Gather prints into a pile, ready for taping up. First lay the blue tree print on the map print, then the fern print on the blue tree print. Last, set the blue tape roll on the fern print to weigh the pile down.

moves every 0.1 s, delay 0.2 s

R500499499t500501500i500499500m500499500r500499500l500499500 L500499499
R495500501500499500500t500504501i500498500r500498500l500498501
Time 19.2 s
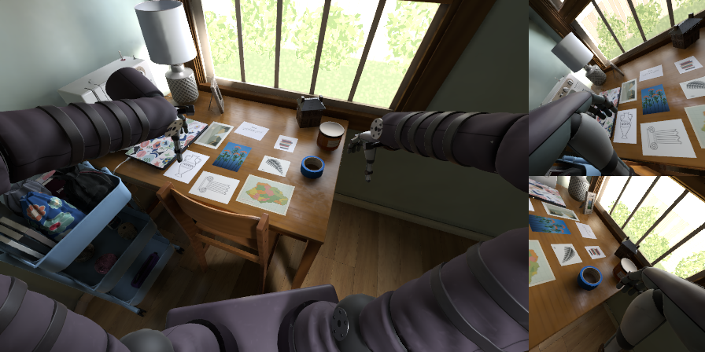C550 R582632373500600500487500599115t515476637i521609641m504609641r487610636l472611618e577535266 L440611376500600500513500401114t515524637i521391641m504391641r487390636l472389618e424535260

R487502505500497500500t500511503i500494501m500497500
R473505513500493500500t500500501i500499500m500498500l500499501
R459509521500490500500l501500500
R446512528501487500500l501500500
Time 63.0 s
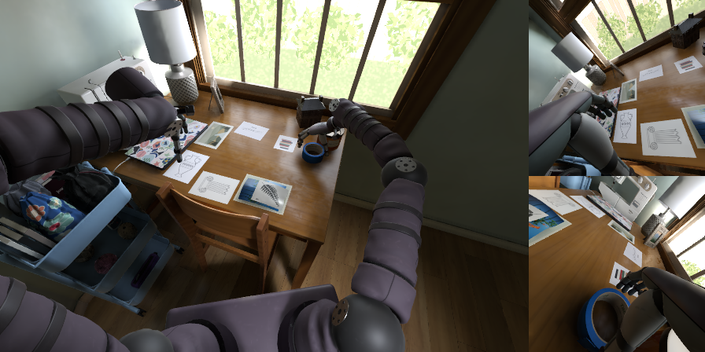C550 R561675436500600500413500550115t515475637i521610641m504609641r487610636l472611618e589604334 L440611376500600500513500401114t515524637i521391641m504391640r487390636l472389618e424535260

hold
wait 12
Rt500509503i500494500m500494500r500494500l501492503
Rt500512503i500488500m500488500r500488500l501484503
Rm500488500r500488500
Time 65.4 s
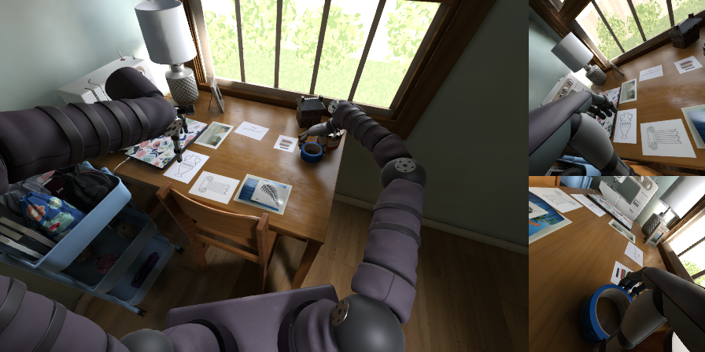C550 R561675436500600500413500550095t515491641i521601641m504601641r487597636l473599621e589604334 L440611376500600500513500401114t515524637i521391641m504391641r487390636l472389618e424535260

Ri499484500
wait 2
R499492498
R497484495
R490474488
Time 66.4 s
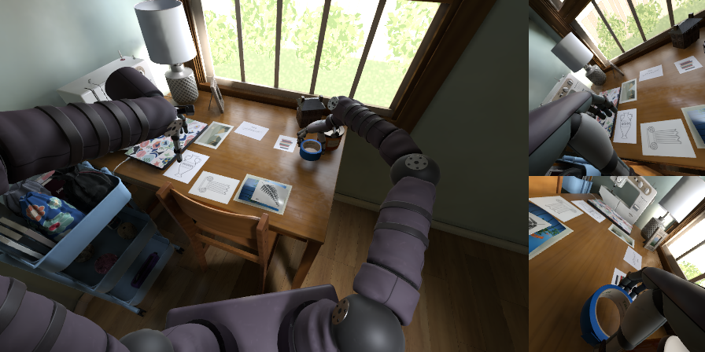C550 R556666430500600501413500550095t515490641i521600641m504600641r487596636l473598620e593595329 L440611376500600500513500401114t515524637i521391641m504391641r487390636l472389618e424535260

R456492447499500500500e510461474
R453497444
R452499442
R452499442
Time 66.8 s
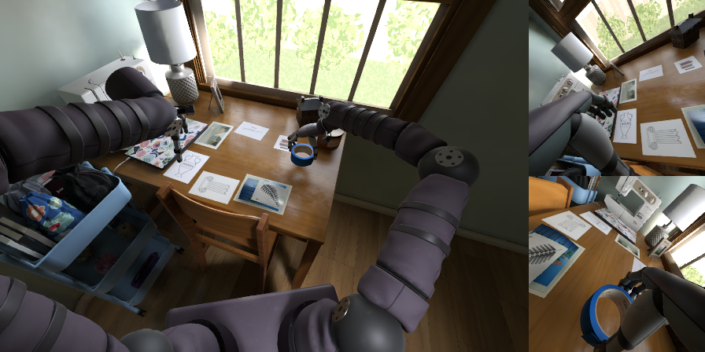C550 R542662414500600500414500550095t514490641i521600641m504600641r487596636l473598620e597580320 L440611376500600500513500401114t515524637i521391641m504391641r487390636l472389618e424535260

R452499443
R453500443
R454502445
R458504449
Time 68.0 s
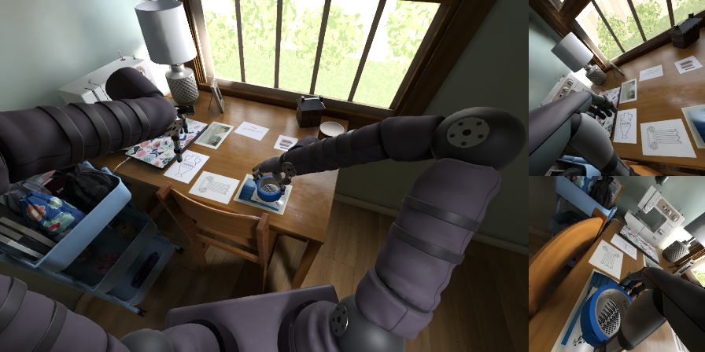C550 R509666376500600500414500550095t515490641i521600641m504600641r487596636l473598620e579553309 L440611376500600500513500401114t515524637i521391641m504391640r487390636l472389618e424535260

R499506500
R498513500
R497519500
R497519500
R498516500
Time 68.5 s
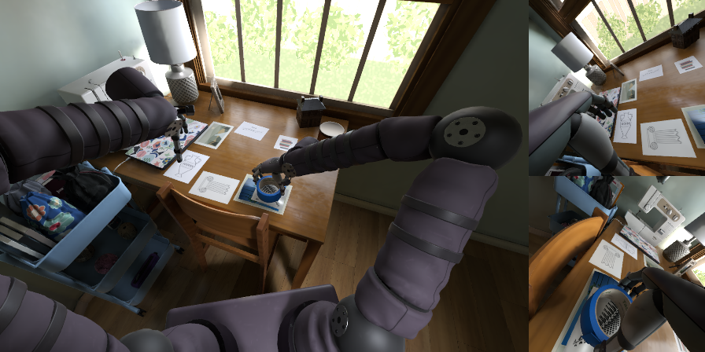C550 R509668376500600500413500550095t515490641i521600641m504600641r487596636l473598620e577554311 L440611376500600500513500401114t515524637i521391641m504391641r487390636l472389618e424535260

R499513499
R500508499
Rt501514502i499489501m501494500
Rt500505501i500496500m500498500
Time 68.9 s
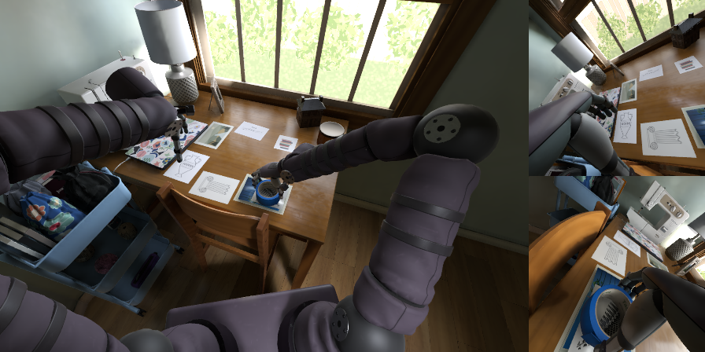C550 R508674376500600500413500550095t515490641i521600641m504600641r487596636l473598620e574555314 L440611376500600500513500401114t515524637i521391641m504391641r487390636l472389618e424535260

Rt500499500i500501500m500501500r500501500l500501500
Rt500497500i500503500m500503500r500504500l500504500
Rt500497500i500505500m500505500r500506500l500506500
Rt501490498i500508500m500510500r500512500l500509499
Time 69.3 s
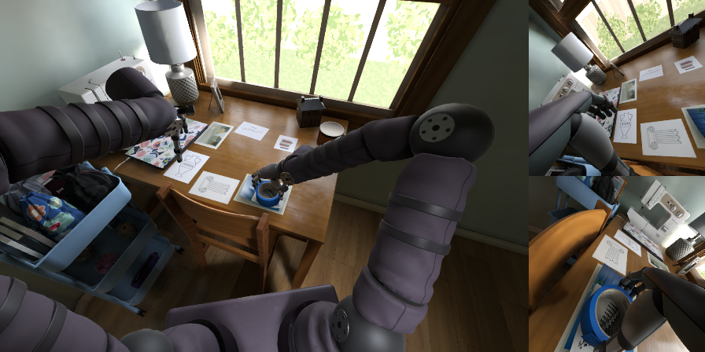C550 R508675376500600500413500550098t515488641i521601641m504601641r487596636l473599620e574555314 L440611376500600500513500401114t515524637i521391641m504391641r487390636l472389618e424535260

Rt501488497i500506500m500507500r500511500
Rt500491497l500503499
Rl500502499
hold
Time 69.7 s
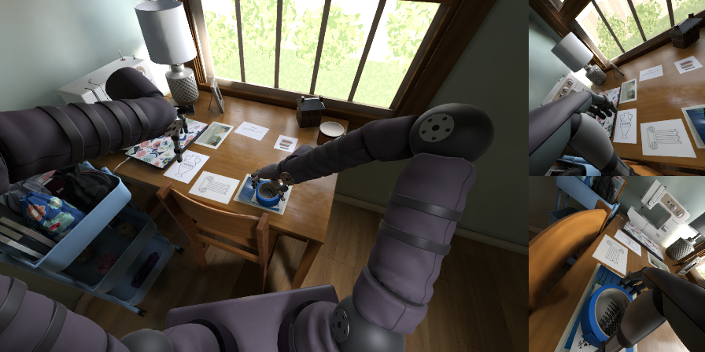C550 R508675376500600500413500550115t515477638i521609641m504610641r487609636l472609619e574555314 L440611376500600500513500401114t515524637i521391641m504391641r487390636l472389618e424535260

Rl500502499
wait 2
R500490499
R500480499
R500466499
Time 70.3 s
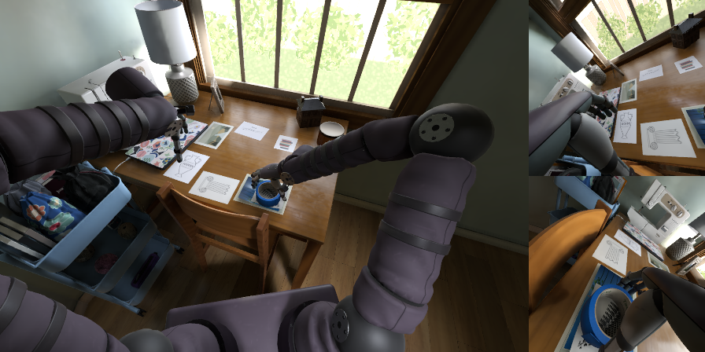C550 R508674376500600500413500550115t515475637i521609641m504610641r487610636l472611618e574555314 L440611376500600500513500401114t515524637i521391641m504391641r487390636l472389618e424535260

R500456499
R501444496e523491473
R502436493e521487467
R505434487e516483462
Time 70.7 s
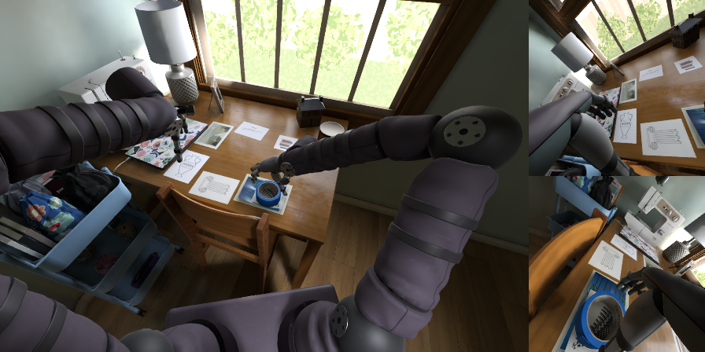C550 R508661376500600500414500550115t515475637i521609641m504610641r487610636l472611618e580552307 L440611376500600500513500401114t515524637i521391641m504391640r487390636l472389618e424535260

R506438482e509481460
R505451482e504483465
R504464485e501488474
R502480491
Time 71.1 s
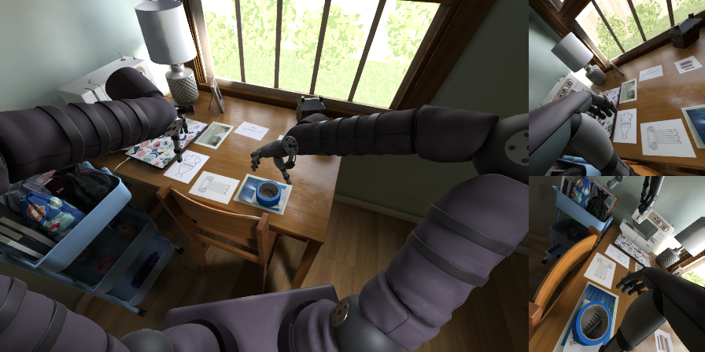C550 R510638370500600501414500550115t515475637i521609641m504610641r487610636l472611618e584546293 L440611376500600500513500401114t515524637i521391641m504391641r487390636l472389618e424535260

hold
hold
hold
hold
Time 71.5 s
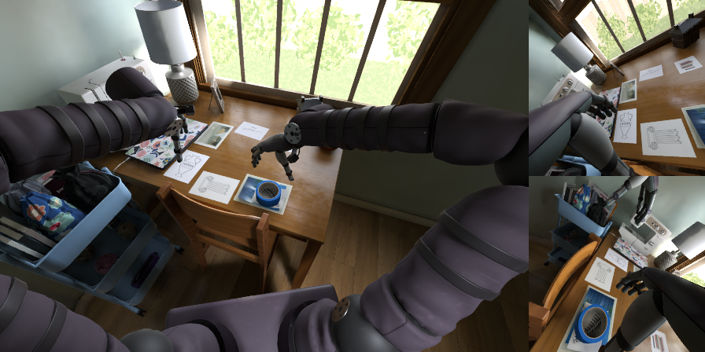C550 R510635369500600500413500550115t515475637i521609641m504610641r487610636l472611618e584544289 L440611376500600500513500401114t515524637i521391641m504391641r487390636l472389618e424535260

hold
R501499499
hold
hold
R501499499
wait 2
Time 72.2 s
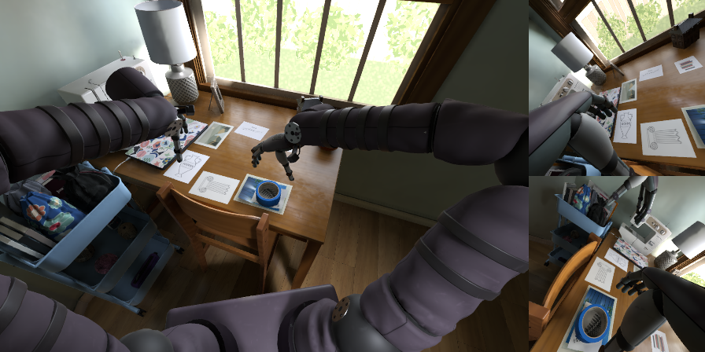C550 R510635369500600500413500550115t515475637i521609641m504610641r487610636l472611618e584544289 L440611376500600500513500401114t515524637i521391641m504391641r487390636l472389618e424535260

hold
hold
hold
hold
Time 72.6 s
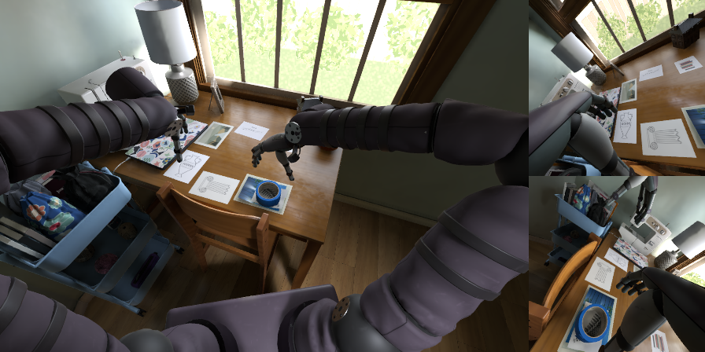C550 R511635369500600500413500550115t515475637i521609641m504610641r487610636l472611618e584544289 L440611376500600500513500401114t515524637i521391641m504391641r487390636l472389618e424535260

hold
hold
hold
hold
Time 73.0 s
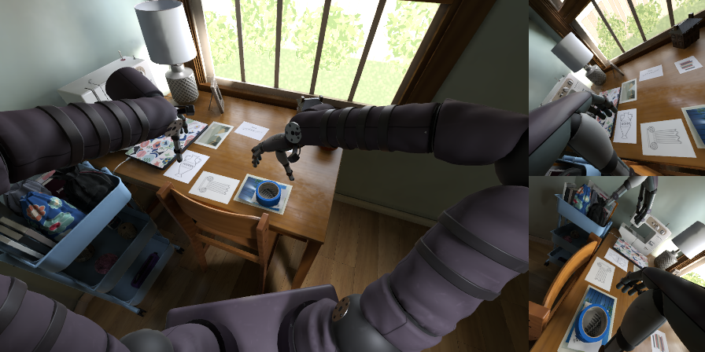C550 R511635369500600500413500550115t515475637i521609641m504610641r487610636l472611618e584544289 L440611376500600500513500401114t515524637i521391641m504391641r487390636l472389618e424535260

done
